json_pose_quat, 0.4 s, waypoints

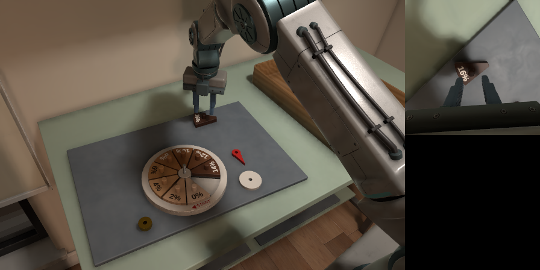R 679 -105 67, -1 0 -100, -73 -68 1, 34. Base. Camera 110 333 639, 58 -44 -69, -59 -81 3
{"arm": {"position": [0.679, -0.105, 0.067], "rotation": [0.001, 0.917, -0.400, -0.003], "gripper": 0.034}, "base": [0.000, 0.000, 0.000]}

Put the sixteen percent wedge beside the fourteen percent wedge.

{"arm": {"position": [0.686, -0.109, 0.066], "rotation": [0.001, 0.904, -0.427, 0.002]}}
